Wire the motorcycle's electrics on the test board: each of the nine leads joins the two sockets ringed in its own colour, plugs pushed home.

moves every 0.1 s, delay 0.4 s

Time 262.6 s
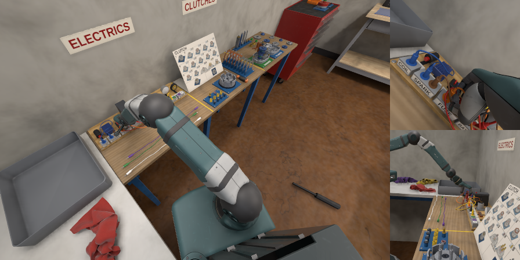C554 R394683385489599509426486565000t517542604i519551606m506544567e474578319

Rt504518488i505481486
Rm500500499
R499499497t504518487
R499500498t503512491i503486490m500500501
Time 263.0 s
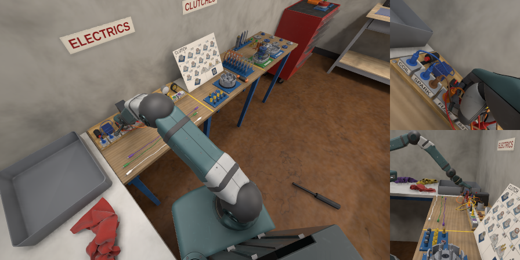C554 R394683384489599509425486565000t517542604i519551607m506544566e474578319

R500501499500500500500t502500498i501500497m500499505
R500501499t501489503i499512501
R499500499t501487502i498514501
R499497499t500486503i498514502m500500508
R500495501t500490501i498507500m500501508
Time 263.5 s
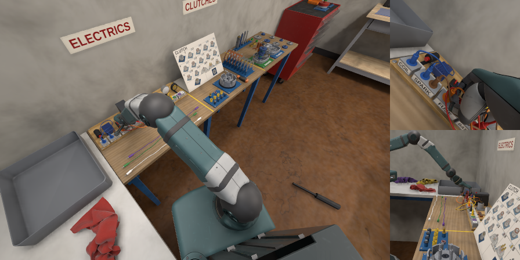C554 R394683385490599509426486565000t517542605i519551607m506544566e474578319

R499493501t500493501i500501500
R497494499i500498500m499502504
R496495497500499500500t499500500
R496496497t500504499m500500501
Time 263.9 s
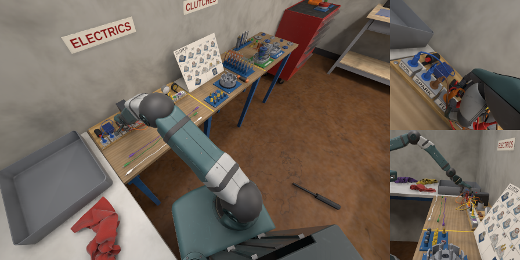C554 R395682385490599509426486565010t518530606i518565608m506543572e475577320

Rt500505499
R499500500
R499500499m500500499
hold
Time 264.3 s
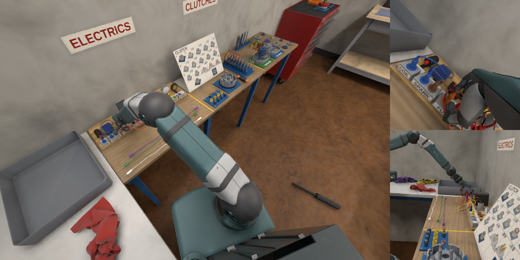C554 R393680384489599509425486565014t517525607i518565608m506544577e475576319

R500500500m500500498
Rm500500498
hold
Rm500500499
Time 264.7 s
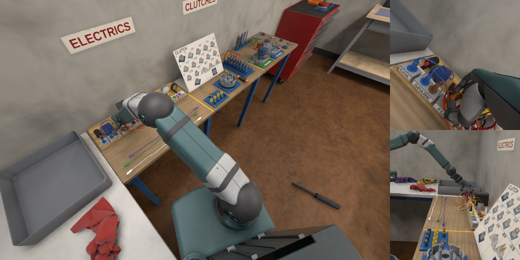C554 R393679384489599509425486565010t518530606i518564608m506544577e474576319

Rm500500499
hold
hold
hold
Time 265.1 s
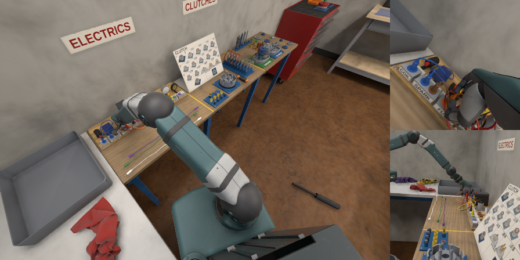C554 R393680384489599509425486565009t517530606i518564608m506544575e475576319

hold
R500498500
R500496499501499500500
R500496499
R500496499500500500500
hold
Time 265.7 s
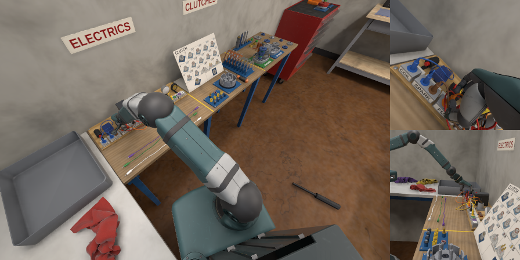C554 R393680384489599509425486565009t518530606i518564608m506544574e475576319

hold
hold
Rt500505500i500495500
Rt501507498i501493497m500500499
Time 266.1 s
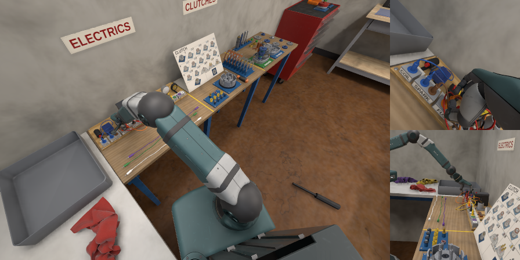C554 R392678383489599509425486564009t517530606i518564608m506544574e475575318

Rt500504500i500496500m500500501
Rt501506497i502493497m500500499
Rt502514492i503486492m500500497
Rt500499500i500498500m500499500
Rt500502499i500496499m500500498
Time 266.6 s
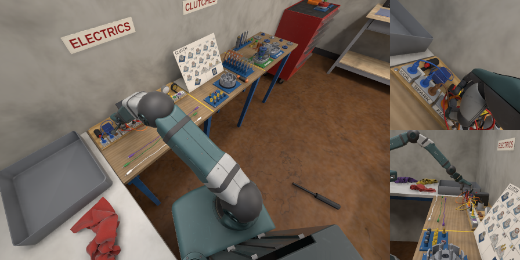C554 R392678383489599509425486564004t518533606i518561608m506544574e475575318

Rt500501500i500497500m500500497
Rm500500497
R500502501t500501500i500498500m500500497
R500504501i500499500m500500497
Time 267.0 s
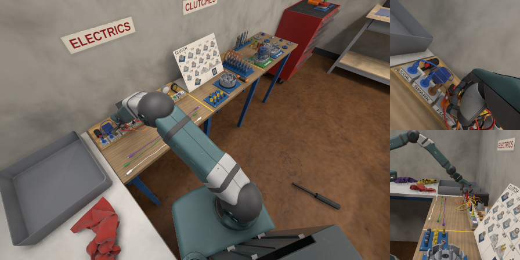C554 R392678383489599509425486564000t518538604i519555606m506544572e475575318

R500506500t500500501
R500507500i500500501m500500499
Rt500500501m500500501
Rm500500502
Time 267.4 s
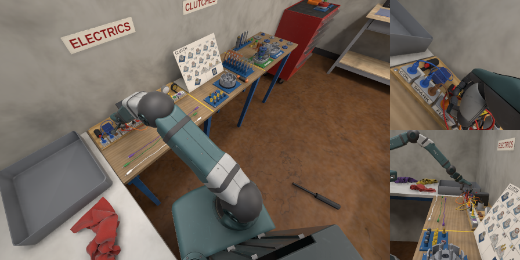C554 R392678384489599509425486564000t518537605i519554606m506543570e475575318

Rm500500503
Rm500500503
hold
Rm500500502
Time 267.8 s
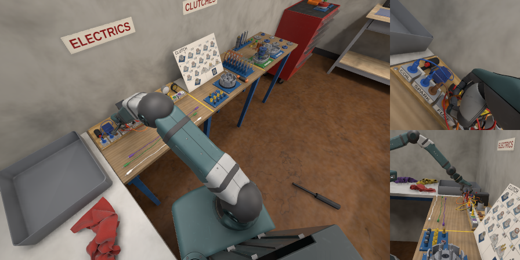C554 R392679384489599510425486564000t518536605i519555607m506544567e474576319

hold
Rm500500502
Rt500502500i500497499
R501503500t501511495i502489494m500501500
R501502500t502520487i504481486m500501498
Rt504527480i506475479m500500497
R500502500m500500497
Rm500500497
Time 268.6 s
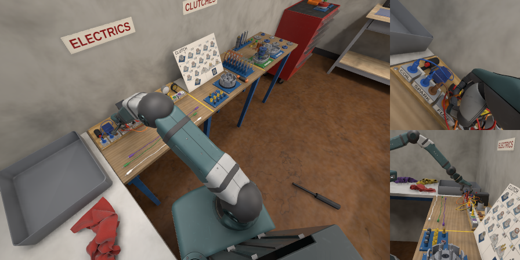C554 R392679384489599510425486564000t518537605i519555608m506543571e474576319

R500502500t504527479i506474478m500500497
Rm500500497
hold
Rt505528478i507473476m500501498
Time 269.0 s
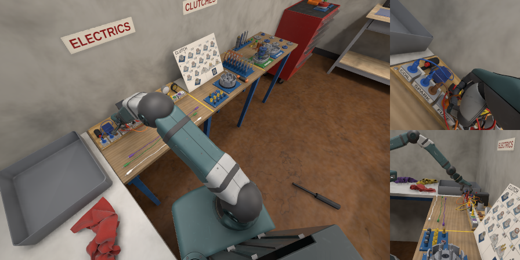C554 R392679384489599509425486564000t518537606i519555608m507544568e474576318

hold
hold
hold
R501503501
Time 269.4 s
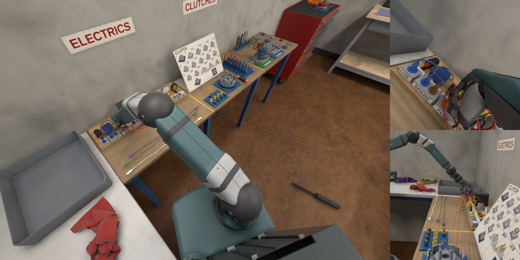C554 R392679384489599509425486564000t517538606i519555609m507544565e474576318

R502505501
R502507500
R502510500
R502513499
R502515499
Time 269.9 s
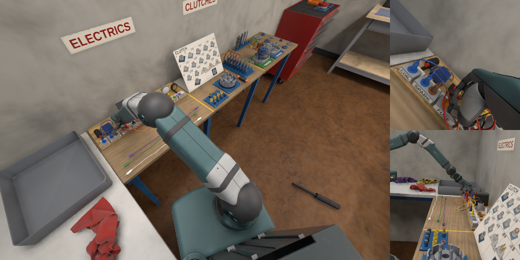C554 R392679384489599509425486564000t517538606i519555609m507545564e475576319

R502514500
R502514500
R502515500
hold
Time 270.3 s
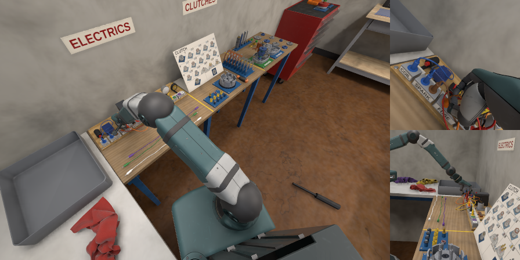C554 R393680384489599510425485564000t517538606i519555609m507545564e474576319

hold
R502512499
R502509499
R502508499
hold
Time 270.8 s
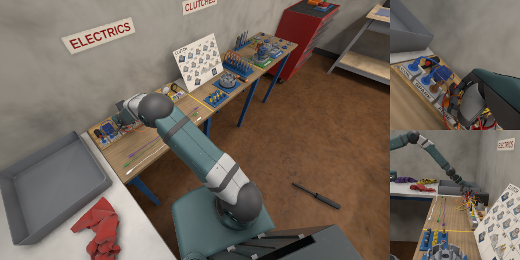C554 R392680384488599510425484564000t518538606i519556608m507545564e474577320

hold
R502506500t504525481i506475479
R502504500t502514491i503486490m500499504
R502502500t500499499i500502497m500500506
R502499499t500493500i499508499m500499510
R502487499t500491501i499509500
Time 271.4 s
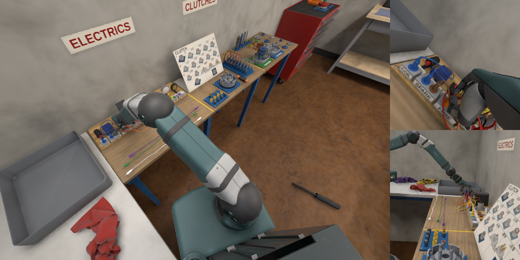C554 R393680384489599510425485564000t518538606i519556609m507545564e474576319

R503473497i499508501m500499505
R508462491498502502500t500497501i500502501
R514460481496505504500i500499500
R524478464492508506500t500501500
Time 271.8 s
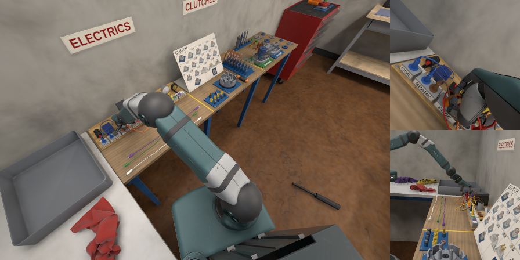C554 R394679383490599509425486564001t518535605i518560607m507544571e475576318

R532499448489511508500
R532507440487512510500
R528506437486511510500
R525511439487510509500
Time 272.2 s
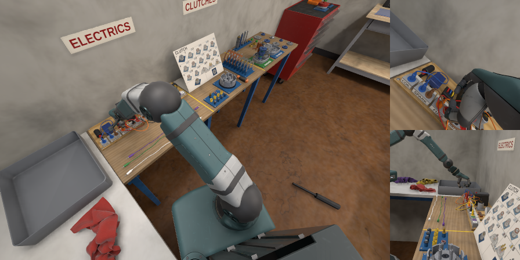C554 R398664377485599506429485569008t518530607i518564608m507543574e480564313

R521519444488508508500
R514528458490506506500
R508534472493504503500
R504531484496502502500
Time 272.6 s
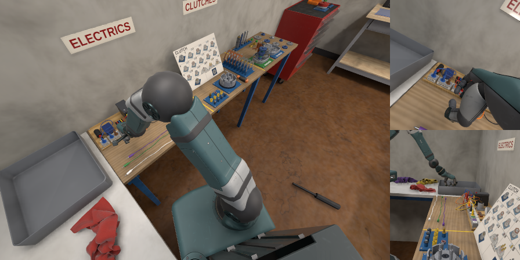C554 R410666351470595492443489582008t518531607i518563608m507543574e487551303

R502524492
R501513497
hold
hold
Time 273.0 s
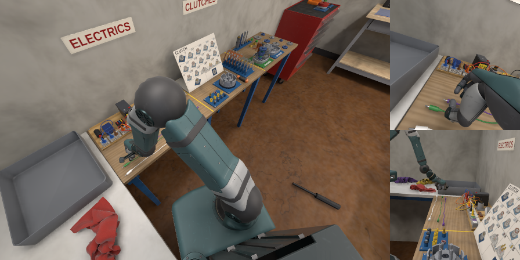C554 R415678335462591483451496587007t518531607i518563608m507543574e484552300

hold
R500500500
hold
hold
R492509496500498500500
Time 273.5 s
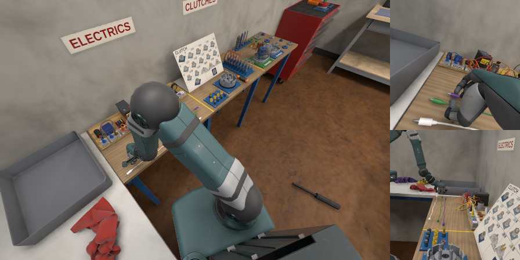C554 R416683334461591483451496587007t518531607i518563608m507543574e480556302

R485518492500497500500
R484522492500497500500
R487522494500498500500
R492520496
R497515498500499500500
R499508499
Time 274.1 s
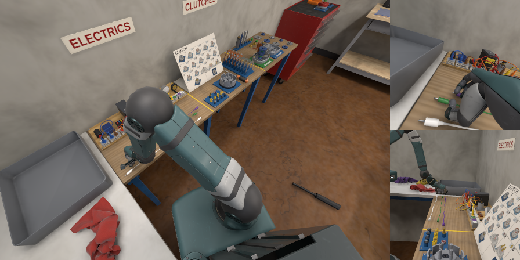C554 R412688332462591481449496586007t518531607i518563608m507543574e477559303

R500503500
Rm499501500
hold
hold
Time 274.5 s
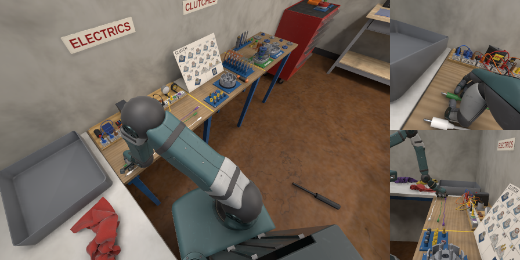C554 R408695330462591481447496585007t518531607i518563608m507543574e471567304

Rt499501500i500499500
Rt499505500i500495500
hold
Ri500495500
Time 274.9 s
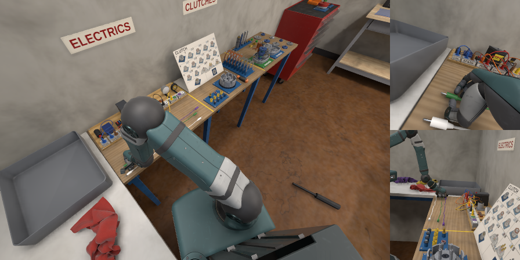C554 R408695331462591481447495584007t518531606i518563608m506543574e471567304

Ri501495500
Rt500501499i501496498
Rt501509495i502489493m501500497
Rt502516490i504483488
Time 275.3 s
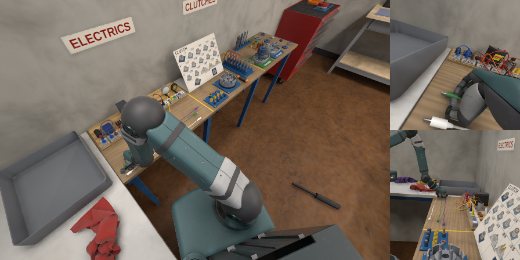C554 R408695331462591481447495584002t518535606i518560608m506543574e471567304

Rt502518488i504483488m501500497
Rt502519488i504482489m500500497
Rm500500497
R500502498m500500497
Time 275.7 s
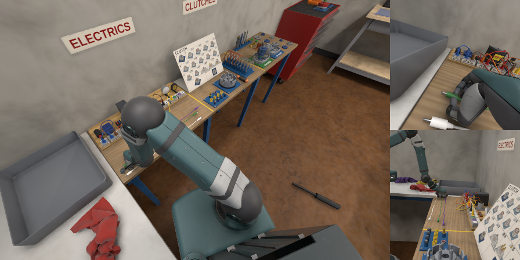C554 R408695331462591481447495584000t518535606i519557607m506543572e471567304

Ri504482488m500500497
hold
Rm500500497
hold
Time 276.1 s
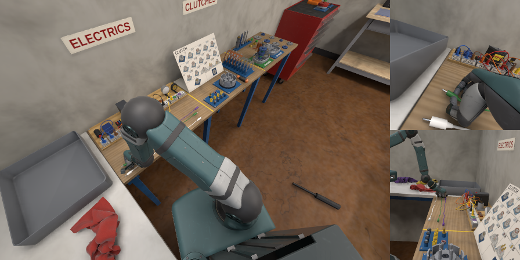C554 R409696331462591481447495584000t519536606i519556607m506543568e471567304

R500499499
R501487500m500501498
R501472501502498500500t501517489i504483489
R503456503508494499500t501513492i503487492
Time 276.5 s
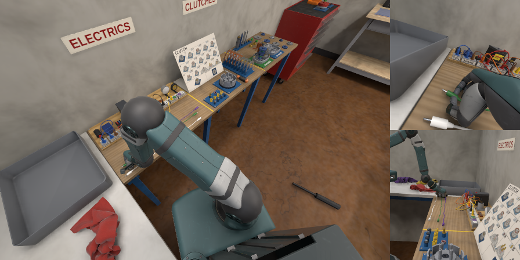C554 R408696330462591481447496585000t519537606i519556607m506543565e471567304

R506447507513490498500t500509495i502490495m500501498
R511445518518488496500m500501499
R517450530522488494500t500511493i502489493
R522465544526489493500t501513492i503487492m500500501
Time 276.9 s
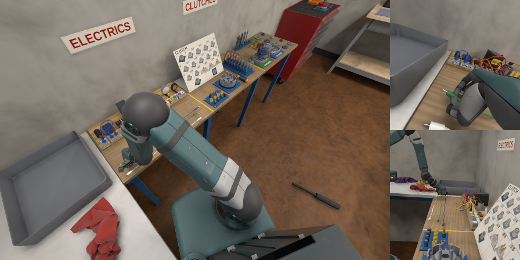C554 R409687331463591482445494583000t519536606i519556608m506544563e474562302

R526481555529490491500t501515490i503485490
R527492561531490489500t501513492i503487492
R528497562532490487500t501515491i503485491
R529499561533491485500t502517489i504483489
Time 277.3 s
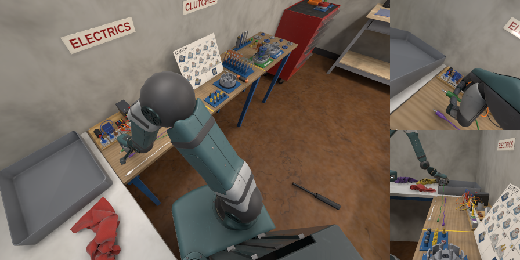C554 R415665341471596504430476568000t519536606i519556608m506545562e488547298

R530500562533492483500t502519488i504482488
R530500563532493481500i504482487
R529501563530495480500
R527502563528496480500
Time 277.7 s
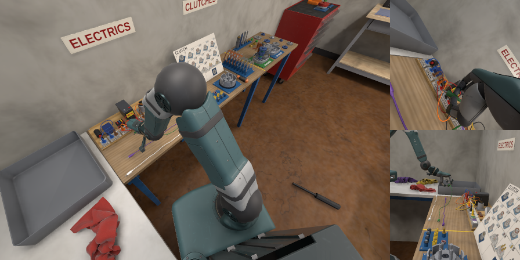C554 R427661368484588544416464541000t519536606i519556608m506545562e494547304

R523503563526498481500
R514504562522499483500
R506505558518499485500
R499505550512500489500
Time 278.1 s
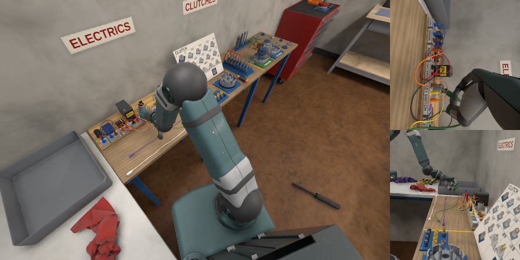C554 R440661396501562578404477519000t519536606i519556608m506545562e495554316

R494506541507500494500
R492505531504500497500
R491504521501500499500
R494502510
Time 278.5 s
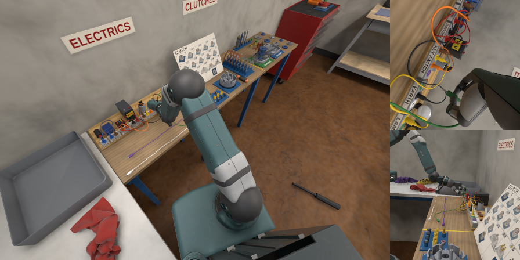C554 R446661422511535593401497513000t519536606i519556608m506545563e495565328

Rt501517489i504484489
Rt500513492i503487492m500500499
Rt500509495i502491495m500501499
Rt500508495
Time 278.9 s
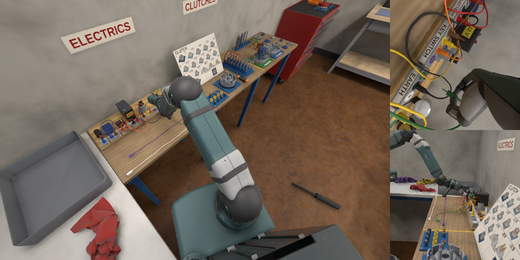C554 R443663435513530595401501513000t519536606i519556608m506545563e494574334

hold
Rm500500501
hold
hold
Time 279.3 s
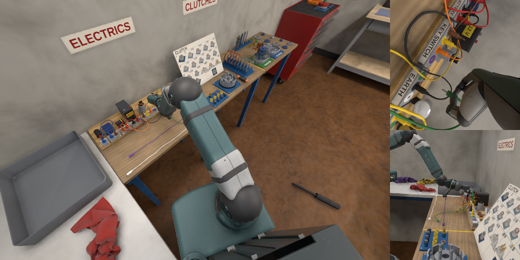C554 R443663435513530595401501513000t519536606i519556608m506546562e494575334

R501506501
R501512503500501501500
R502518504
R502520504
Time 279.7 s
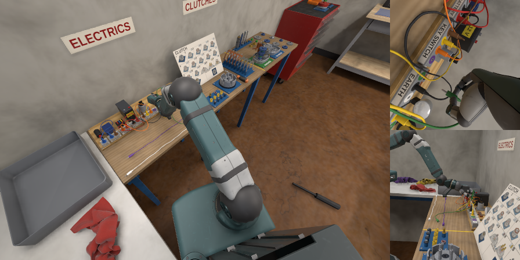C554 R443663435513530595401500513000t519536606i519556608m506546562e494575334

R501520503500501501500
R501517502
R500514501
R499510500
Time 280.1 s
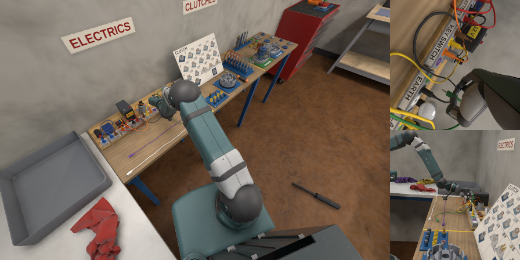C554 R443669436513530594401500514000t519536606i519556608m506546562e493579336

R497505497500499500500
R495503494
R493501492500498500500
R492500492
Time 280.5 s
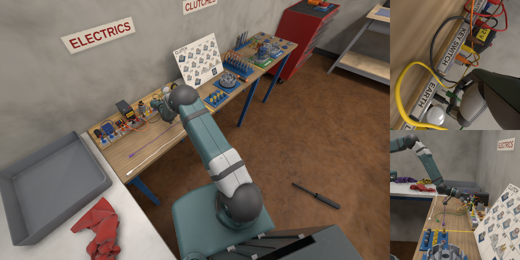C554 R444676437513530594401499515000t519536606i519556608m506546562e492585338

R496499495
R500499497
R504499499t500511495i501489494m500499500
R507500501500501500500t500510495i501490494
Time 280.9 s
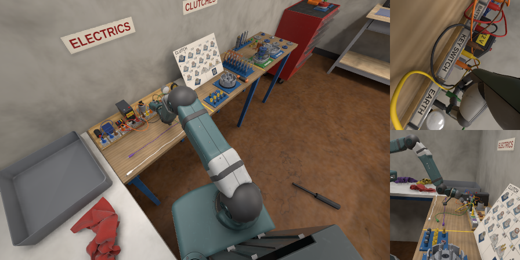C554 R441677434512530595401499513000t519536606i519556608m506546562e491586338

R506500501i502490495
hold
hold
hold
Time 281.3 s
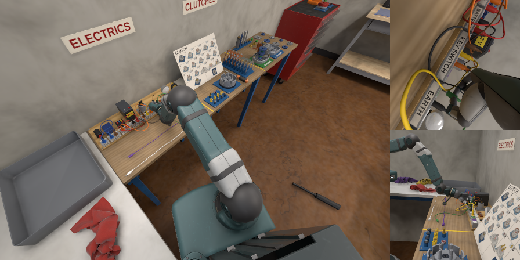C554 R442677433512530595401499513000t518536606i519556608m506545563e491585338

hold
hold
R500499501500501502500
R500500501499501504500
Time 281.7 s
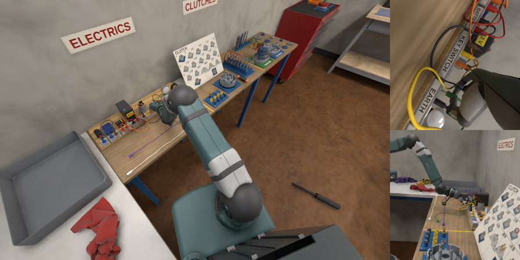C554 R443677434512530595401499513000t518535606i520556608m506545562e491585338

R500503501499501503500
R500505500499501502500
R500505499493502502500
R500503499487503502500
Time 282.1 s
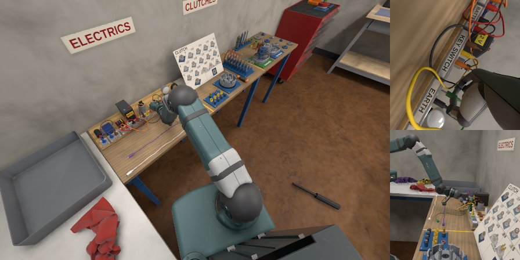C554 R443677434512531594401497514000t518535606i520556608m506545562e491585338

R501501499489502501500
Rt501511494i501489493
R500501499t502513493i502487492
Rt502515492i502485490
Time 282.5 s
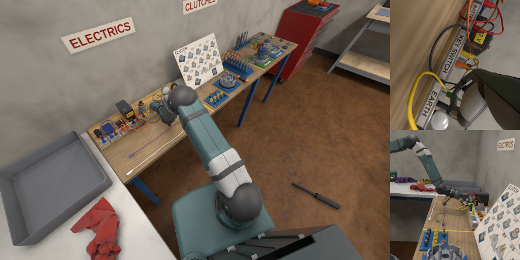C554 R443678434513538592402494516000t518536606i520556608m506545562e491586338

Rt503517490i504483489
Rt503519488i504482487
Rt503524484i505478483
R500502500t504527480i506475479
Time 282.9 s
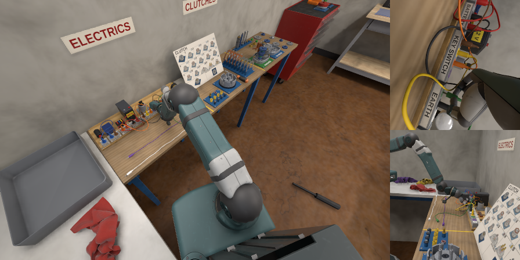C554 R443679433514544589402494518000t517536606i518556608m506545562e492583337

R499503500i507474478
R500508499500500501500t505528479
R500513499500501503500i507474477
R500514499501501504500
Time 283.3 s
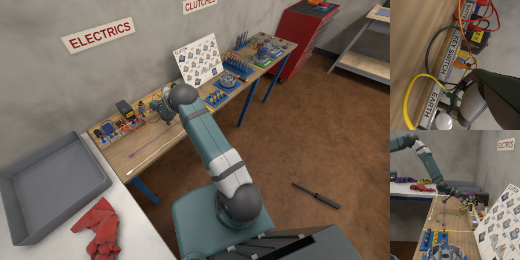C554 R443679433514544589402494518000t517536606i519556609m506545562e492583337

R500516499500501503500
R500515499500501502500i507472477
R500514499
R500514499499500500500
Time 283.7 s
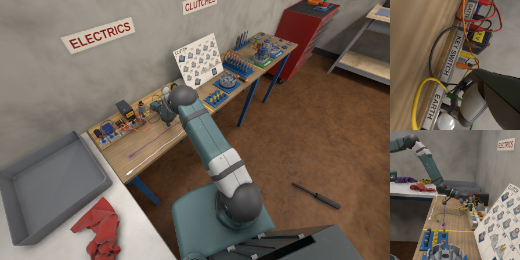C554 R442681434513544589402491519000t515537606i518556609m506545562e491585338

R500512499
R500508500499500498500
R500504500499499496500
R500503500
